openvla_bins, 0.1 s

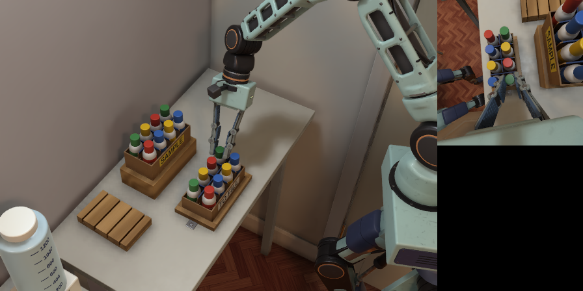R 5 6 1418, -19 89 41, -92 -30 25, 22. Camera 1153, 3 -68 -74

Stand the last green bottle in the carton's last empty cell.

128 128 128 128 128 128 68
